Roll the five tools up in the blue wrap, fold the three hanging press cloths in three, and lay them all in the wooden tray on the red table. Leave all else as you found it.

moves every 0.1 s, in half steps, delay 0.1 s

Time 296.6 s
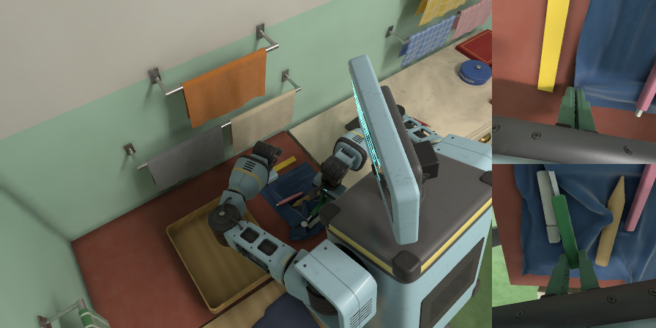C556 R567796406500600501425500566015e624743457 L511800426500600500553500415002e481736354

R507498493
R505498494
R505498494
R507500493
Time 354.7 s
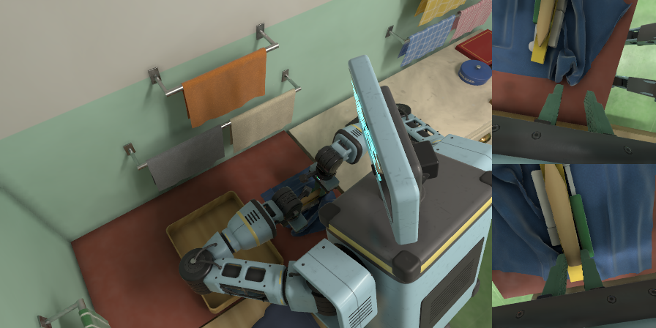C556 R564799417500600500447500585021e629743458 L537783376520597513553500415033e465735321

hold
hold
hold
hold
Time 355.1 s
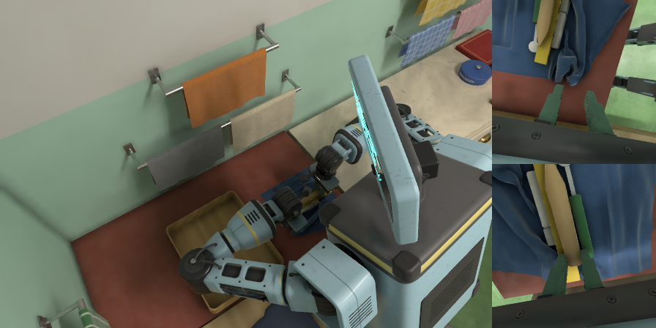C556 R564799417500600500447500585021e629743458 L537783376520597513553500415033e465735321

hold
R500502500500498500510 L493502513498500502500
R500500500500498500511 L486504527496500504500
R500490502 L480506542495500506500
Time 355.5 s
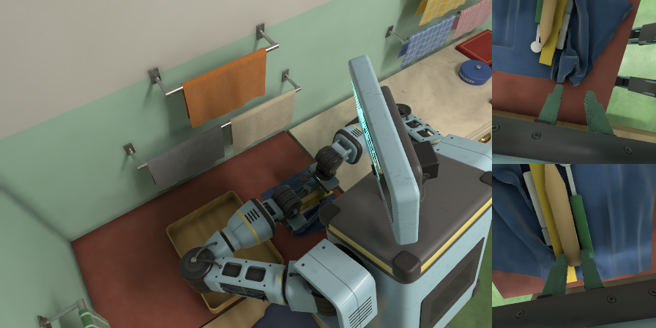C556 R564799417500600500446500584021e629743458 L535783379518598512553500415033e465735323

R500478502500500500513 L474506550495500506500
R502474504 L472508553495500508500
R501474510 L471510555495500510500
R498482522 L471510555493500511500
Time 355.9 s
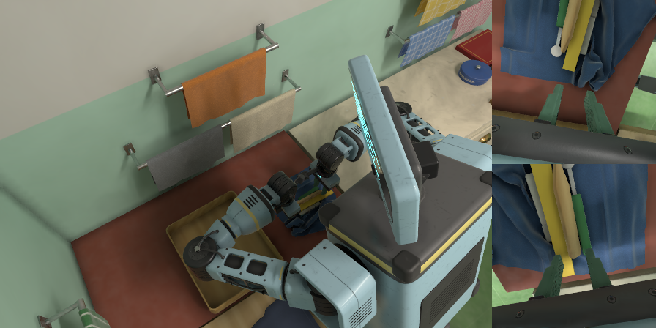C556 R564794418500600500446500584034e629742458 L530785389513599508553500415033e467734329

R495490535 L471510555493500513500
R492496547 L471512557493500513500
R491496555 L471514555493500511500
R491498557 L472516551497500508500
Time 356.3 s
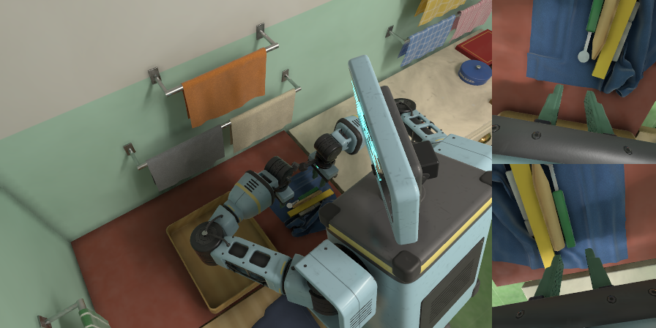C556 R562792428500600500446500584034e632738460 L523788403503600501553499415033e472733342

R489500555 L474520548499500506500
R488512551 L480530542
R492524545 L483536536
R495530535 L488536525
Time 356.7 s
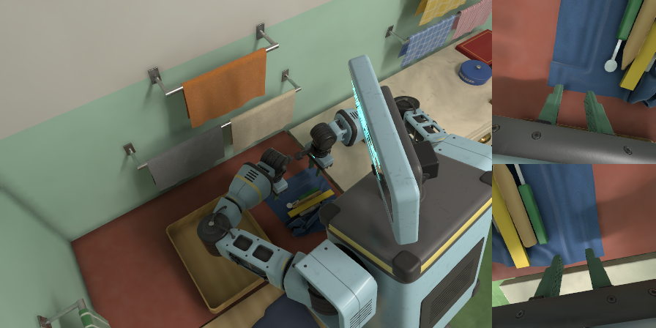C556 R560794439500600500446500584034e634738461 L518794412500600500553500415033e475735347

R494524523 L493528517
R497514510 L497516506
L498504502
hold
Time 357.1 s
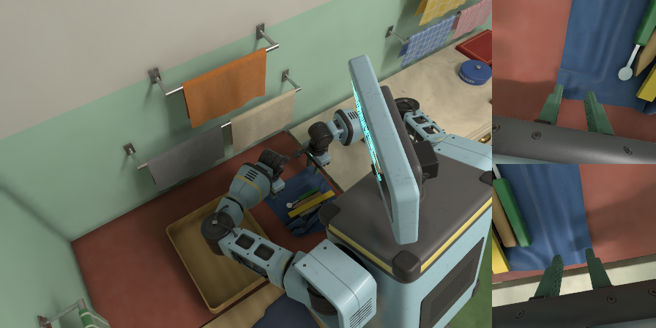C556 R560798443500600500446500584034e634739460 L517798415500600500553500415033e477736348

hold
hold
hold
R500506500 L498504500
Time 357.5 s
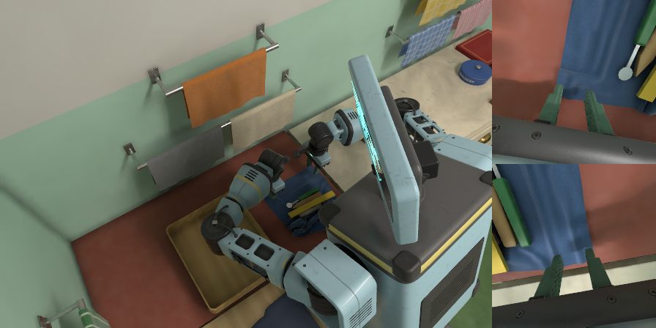C556 R560798443500600500446500584034e634739460 L517798415500600500553500415033e477736348

R502512500 L498510500
R502518502 L498518500
R500520504 L498520502
R500518502502502500500 L498518502
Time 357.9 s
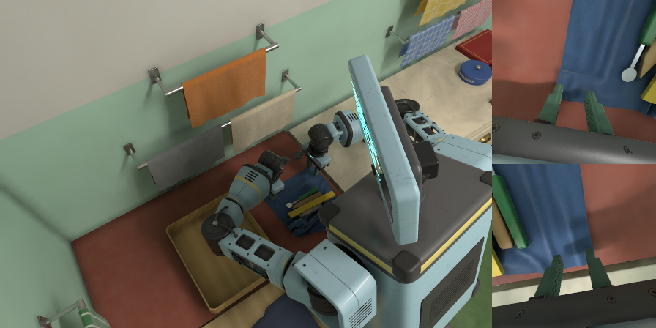C556 R560801443500600500446500584034e635740460 L516801415500600500553500415033e477738348

R500512500 L498512502
R500506500500500500500 L500506500
hold
hold
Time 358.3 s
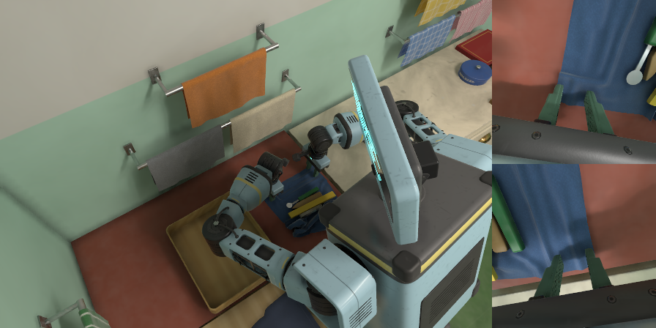C556 R560803443500600501447500585034e634741459 L516803415500600500553500415033e477738348

hold
R500502502 L500504500498498500500
R500506502 L500506500
R500508502 L500508500
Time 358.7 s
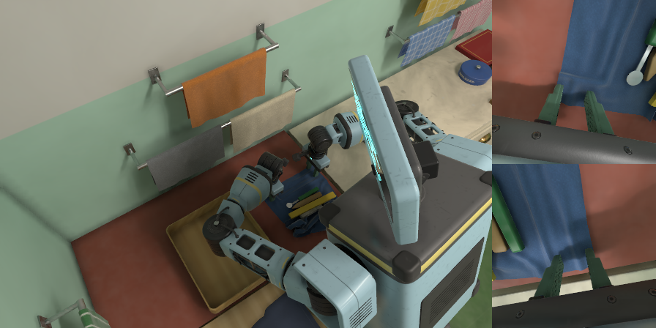C556 R560803443500600501447500585034e634741459 L516803415500600500554500416033e478739348

R500506500 L498508502
R500504500
hold
hold
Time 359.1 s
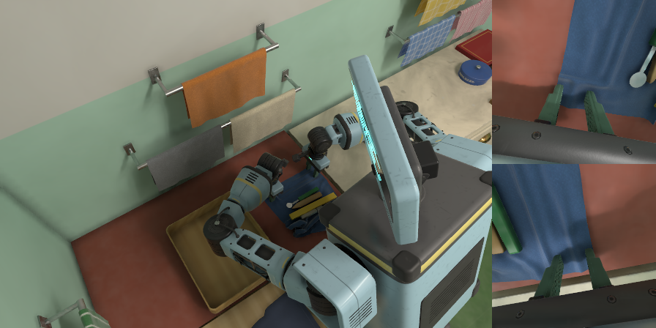C556 R560805443500600501447500585034e635742459 L516805415500600499554500416033e478739348

hold
hold
hold
R500502500 L500502500
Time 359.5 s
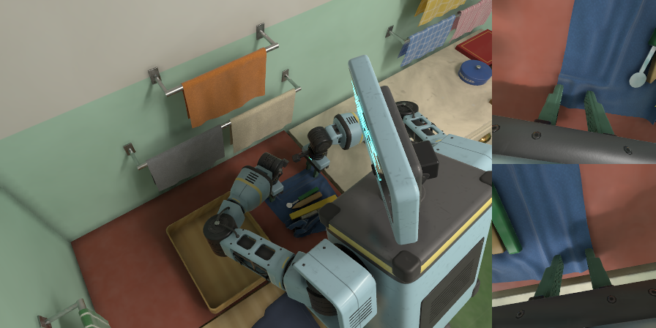C556 R560805443500600501447500585034e634742459 L516805415500600500554500416033e478739348

R500504500 L500506500
R500506500 L500508500
R500508500 L500508498
hold
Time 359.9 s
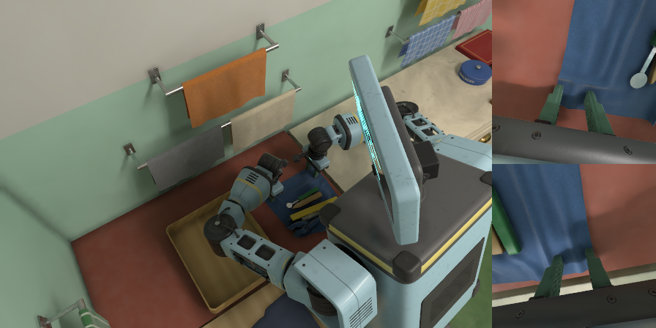C556 R560805443500600501447499585034e634742459 L516805415500600500554500416033e478739348

R500508500498500498495 L500508498498500500496
R500508498 L502508498
R502508496498500500494 L504508496498500500493
R503506494 L503506494
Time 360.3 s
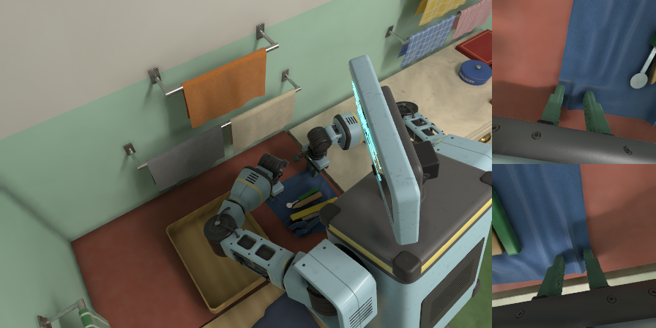C556 R560805443500600501447499585024e634742459 L516805415499600500554501416024e478739348

R505506494498500498496 L503506494498500498496
R506506495 L503506494
R506506495500500498495 L503506494498500500495
R505506494 L503508492
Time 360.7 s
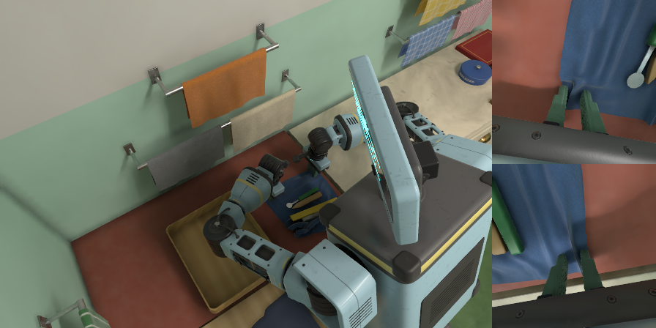C556 R560805442500600500447500585015e635742459 L517805414500600500554500416015e478740348

R505508494498500500496 L503508492500500500496
hold
R505506494500500498494 L501506494498500498494
R505506492500500498494 L503506492498500498494
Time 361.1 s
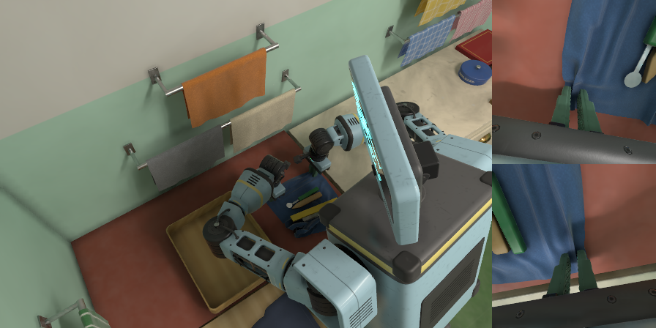C556 R561805441500600501447499585003e635742459 L518805413500600500554500416003e478740347

R505508492 L503508492498500500500
R505508494 L503508492
hold
R504506498
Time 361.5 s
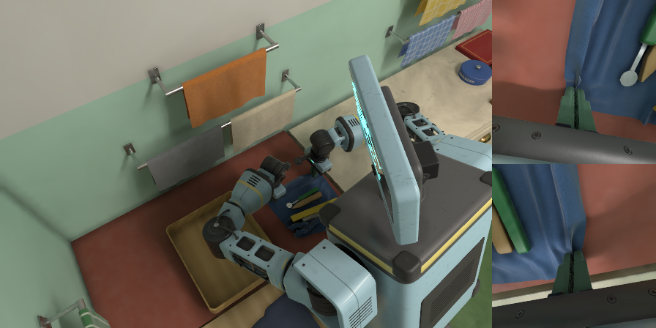C556 R562805440499600501447499585003e636742459 L518805412500600500554500416003e477740347

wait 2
R500500502498498498500 L498500500
R499494506 L494494503498502498500
R493492511 L491492509
R489492515500500500495 L487492513
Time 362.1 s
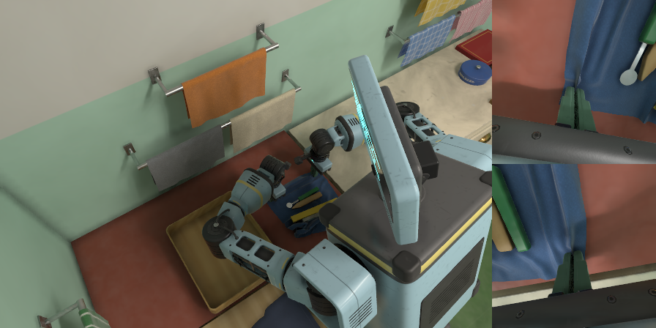C556 R562805441500600500446500584003e636742459 L518805413500600499553499415002e477740347

R487496517 L487496517
R488498519 L486498521
R488498523 L486498521
R486498523 L486498521
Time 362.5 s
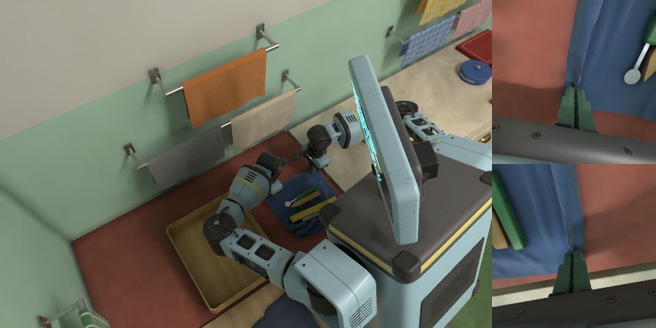C556 R559803445500600500446500584002e633741459 L514803417500600499553499415002e478738349

R486500523 L484500523
R484500527 L482500526
R482500530 L482500528
R482500530 L480500528
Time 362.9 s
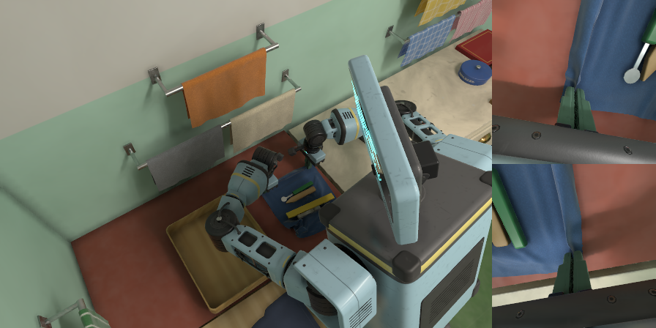C556 R556803451500600500446501584002e631740459 L511803422500600499553499415002e480737352

R484500525 L484500523
R489500517 L489500517
R495500508 L495500508
hold
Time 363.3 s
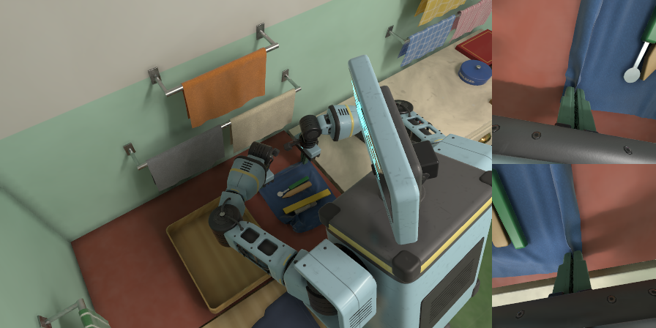C556 R553803456500600500446501584002e629740459 L508803427500600499553499415002e482737355

hold
hold
hold
hold
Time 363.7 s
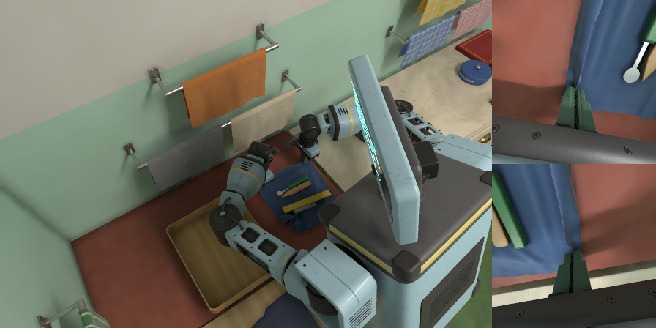C556 R553803456500600500446500584002e629740459 L508803427500600499553499415002e482737355

hold
hold
hold
hold
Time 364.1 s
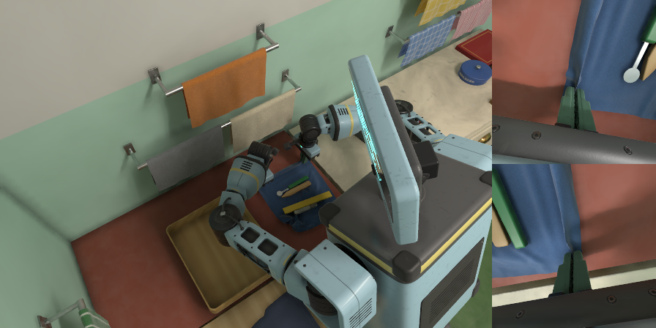C556 R553803456500600500446500584002e629740459 L508803427500600499553499415002e482737355

hold
hold
hold
hold
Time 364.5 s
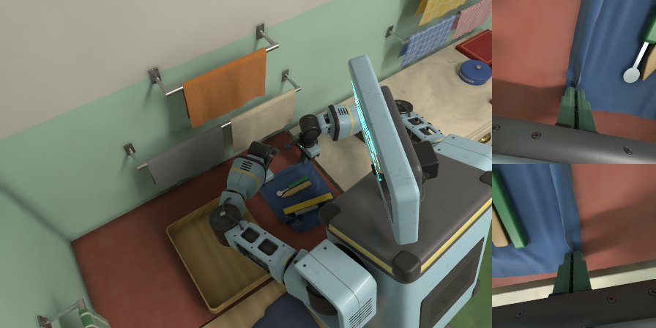C556 R553803456500600500446500584002e629740459 L508803427500600499553499415002e482737355

hold
hold
hold
hold
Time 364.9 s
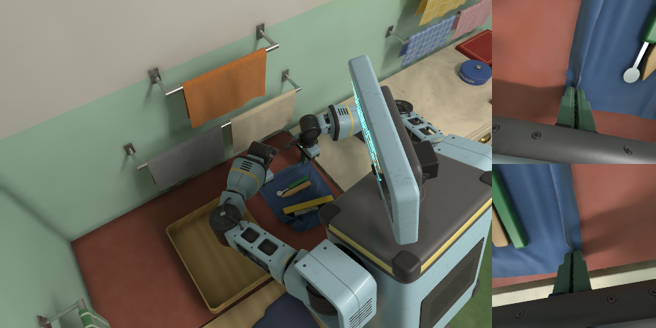C556 R553803456500600500446500584002e629740459 L508803427500600499553499415002e482737355

hold
hold
hold
hold
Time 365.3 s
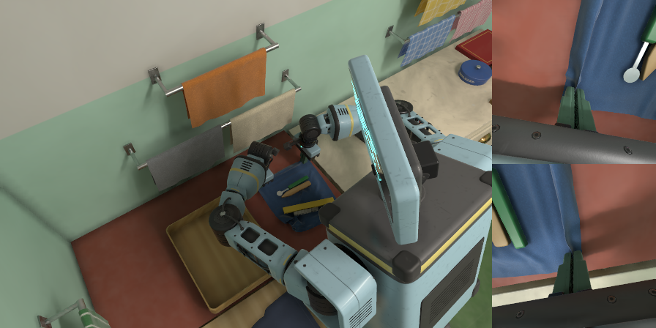C556 R553803456500600500446500584002e629740459 L508803427500600499553499415002e482737355

hold
hold
hold
hold
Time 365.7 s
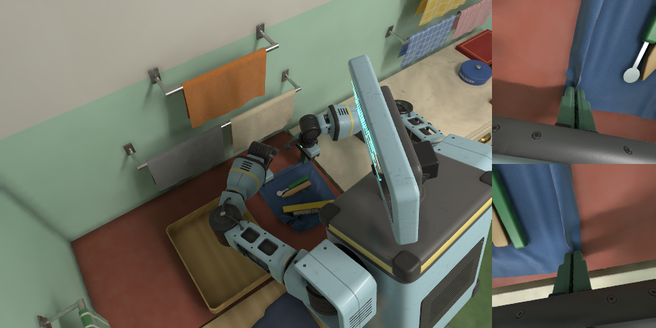C556 R553803456500600500446500584002e629740459 L508803427500600499553499415002e482737355

hold
hold
hold
hold
